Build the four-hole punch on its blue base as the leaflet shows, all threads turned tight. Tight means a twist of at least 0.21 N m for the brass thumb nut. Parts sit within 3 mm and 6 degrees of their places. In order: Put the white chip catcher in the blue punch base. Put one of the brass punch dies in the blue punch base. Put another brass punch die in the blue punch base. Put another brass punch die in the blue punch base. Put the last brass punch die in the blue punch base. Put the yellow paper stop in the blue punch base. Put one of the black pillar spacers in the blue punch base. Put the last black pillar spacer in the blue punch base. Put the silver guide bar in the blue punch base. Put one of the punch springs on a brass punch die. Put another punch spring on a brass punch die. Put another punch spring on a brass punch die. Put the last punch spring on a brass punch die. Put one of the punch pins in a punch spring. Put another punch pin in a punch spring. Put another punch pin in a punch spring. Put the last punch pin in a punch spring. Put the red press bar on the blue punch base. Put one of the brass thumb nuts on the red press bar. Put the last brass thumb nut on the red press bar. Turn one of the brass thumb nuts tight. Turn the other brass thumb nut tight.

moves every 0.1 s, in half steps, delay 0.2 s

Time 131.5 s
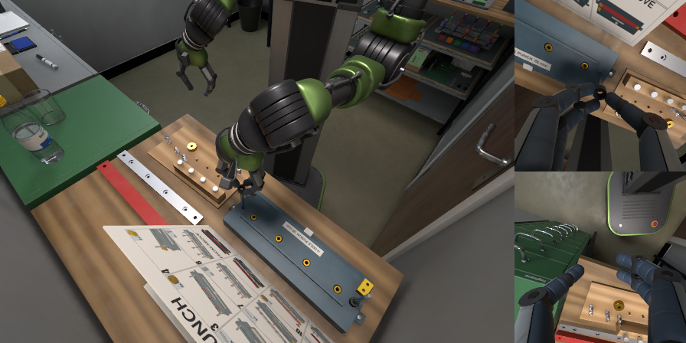C554 R455625421500600500596500473042t500470646i512529647m488529646e500549495 L494617324500600500406500534008t500515646i512485646m488493646e568576380

L501582501
L501584501
L501572501
L501556501
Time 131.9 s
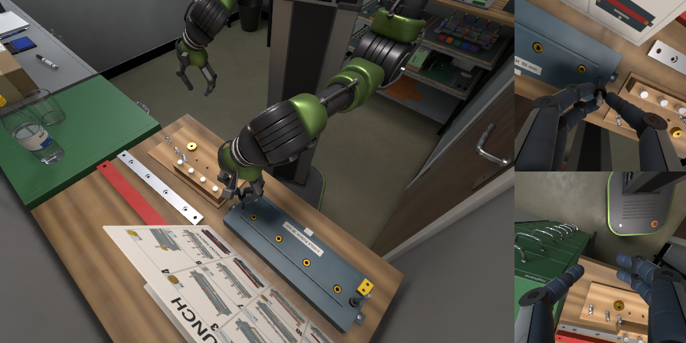C554 R455625421500600500596500473042t500470646i512529647m488529646e500549495 L494627324501600500406500534008t500515646i512485646m488493646e569576381

L501534501
hold
hold
hold
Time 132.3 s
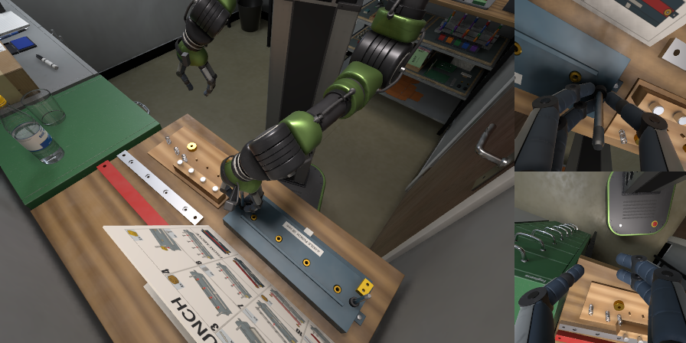C554 R455625421500600500596500473042t500470646i512529647m488529646e500549495 L494637324501600500406500534008t500515646i512485646m488493646e569576381

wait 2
Lt500499500i500501500
Lt500501500i500499500m500499500
Lt500503500i500498500m500497500
Lt500504500i500496500m500496500
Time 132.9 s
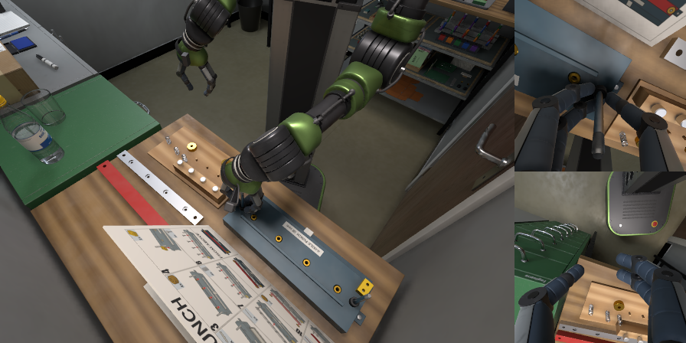C554 R455625421500600500596500473042t500470646i512529647m488529646e500549495 L494638324500600500406500534008t500515646i512485647m488493646e569576381

Lt500505500i500495500m500495500
Li500497500m500490501
Lt500502500i500499500
Li500501500
